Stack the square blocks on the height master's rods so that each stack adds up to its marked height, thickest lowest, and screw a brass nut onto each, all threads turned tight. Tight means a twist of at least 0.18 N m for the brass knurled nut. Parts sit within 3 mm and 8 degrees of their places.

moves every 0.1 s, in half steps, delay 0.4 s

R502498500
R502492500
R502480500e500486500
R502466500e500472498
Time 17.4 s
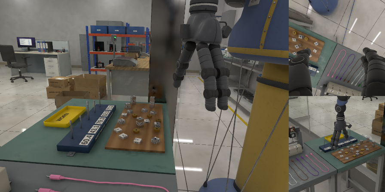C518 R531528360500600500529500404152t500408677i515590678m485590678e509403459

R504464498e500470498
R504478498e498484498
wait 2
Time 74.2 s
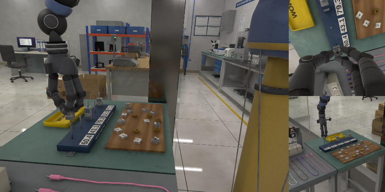C518 R436555390506600500592494460008t500481675i515519678m485504676e503381370

R502500502
R502502502
R502504502
R502504502
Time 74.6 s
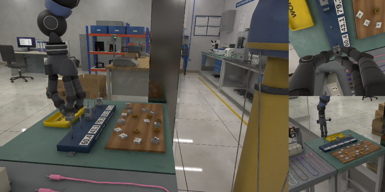C518 R436556390506600500592494460008t500481675i515519678m485504676e503382371

hold
hold
hold
hold
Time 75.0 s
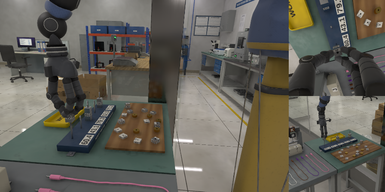C518 R435558390506600500592494460008t500481675i515519678m485504676e502383371

R502506502
R502520502
R502534502
R502542502
R502544500
R502544502
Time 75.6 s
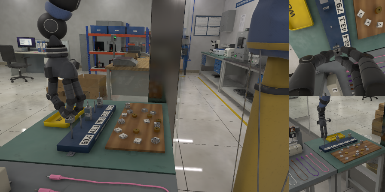C518 R435558390506600500592494460008t500481675i515519678m485504676e502383371

R502534502
R502524500e487544507
R500514500
R502506500
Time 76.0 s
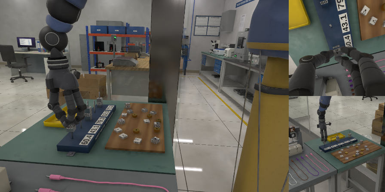C518 R436568390506600500592494460008t500481675i515519678m485504676e499390373

R502500500
hold
hold
hold
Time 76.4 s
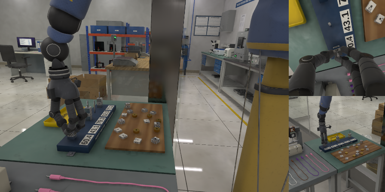C518 R435574390506600500592494460008t500481675i515520678m485504676e498396374

R502498502t500506498i500492497m500498499
Rt500501500i500499500m500499500
Rt500498500i500501500m500502500
R502498500t500497500i500502500m500503500
Rt500496500i500503500m500505500
Rt500492501i500507500m500513501
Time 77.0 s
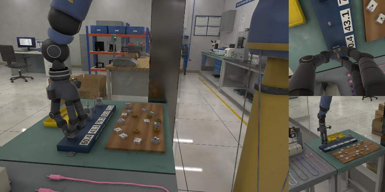C518 R435575390506600500592494460008t500481675i515520678m485504676e498396374

Rm500518501
Rt500497500i500502499m500516501
Ri500499499m500510501
Rt500501501i500498500
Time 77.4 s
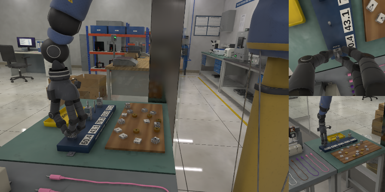C518 R435575390506600500592494460014t500478676i515523678m485506676e498396374

R502490502
R502478502
R502464502
R502448502t500500499
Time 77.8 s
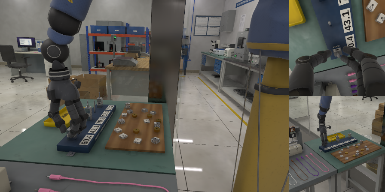C518 R435575390506600500592494460030t500473676i515527678m485524678e498396374

R509446515500498502500
R519460534500494502500
R531474561500492502500
R543482584500490502500
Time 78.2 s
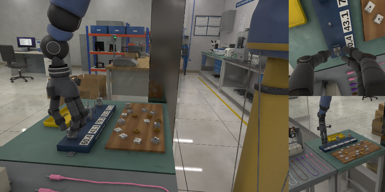C518 R435571390506600500592494460030t500473677i515526678m485525678e499393373

R550486601500486502500
R555492609500484502500e492522505
R557496611500486502500e487532511
R557498613500486502500e485536515
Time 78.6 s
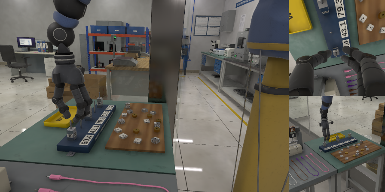C518 R439563397504600500593496463030t500473676i515526678m485525678e501386371

R557500611500484502500
R557504611500484502500
R557506611500486502500
R557506611500486500500
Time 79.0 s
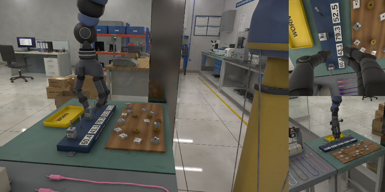C518 R450561419502600500596498473030t500473676i515526678m485525678e501387372

R555510607500486500500
R557514607500486500500
R552516601500486500500
R545518586500488500500
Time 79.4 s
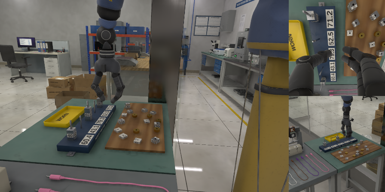C518 R462562442500600500599500485030t500473676i515526678m485525678e498394376

R533520563500492500500
R521520538500494500500
R511514517
hold
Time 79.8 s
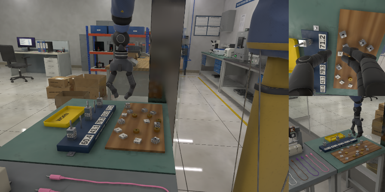C518 R474565465500600500600500495030t500473676i515526678m485525678e494407383

R504498498
hold
hold
hold
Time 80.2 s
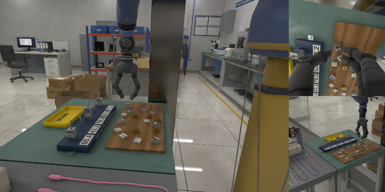C518 R478569475500600500600500500030t500473676i515526678m485525678e492416389

hold
R502496498
R502496496
hold
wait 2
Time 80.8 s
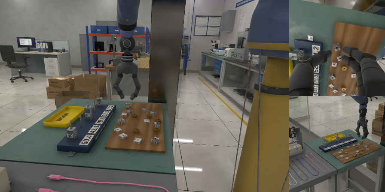C518 R479570475500600500600500500030t500473676i515526678m485525678e492416389

hold
hold
hold
R502498500
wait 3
R502506500
R502516502
R502530502
R502538502
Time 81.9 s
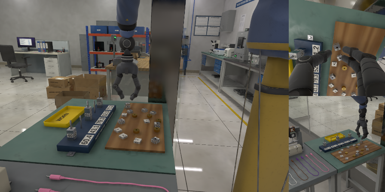C518 R478570474500600500600500500030t500473676i515526678m485525678e492416389

R502532500
R502520498
R504514498
R504510500t500503500i500495500m500496500
